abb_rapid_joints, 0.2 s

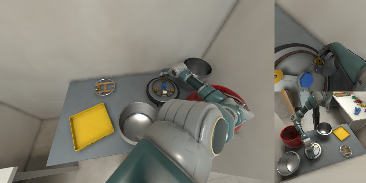R joints -42 47 40 95 47 -48 18, 303 -606 102, -1 0 -100, 82 -57 0, 34, tips 15 22 125, 24 72 126, 6 71 125, -10 40 66, -21 39 60. Torso joints 774. Base. Head -48 56. Camera 97 -59 734, 37 -41 -83, -74 -67 0
MoveAbsJ [-41.7,46.7,39.7,95.5,46.8,-47.9,18.1], vmax, fine, tool0;
g_MoveTo 33.9;
Set_thumb [14.6,22.4,124.6];
Set_index [24.1,71.6,125.5];
Set_middle [6.3,70.9,125.1];
Set_ring [-9.5,40.3,65.9];
Set_little [-21.0,39.4,59.7];
Set_torso [774.3];
Set_base [0.0,0.0,0.0];
Set_head [-48.0,55.9];

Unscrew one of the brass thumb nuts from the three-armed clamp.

MoveAbsJ [-31.3,40.7,37.1,99.4,23.7,-64.3,45.3], vmax, fine, tool0;
g_MoveTo 23.2;
Set_thumb [14.6,28.4,124.6];
Set_index [24.1,65.6,125.5];
Set_middle [6.3,65.9,125.1];
Set_little [-20.8,39.4,59.9];
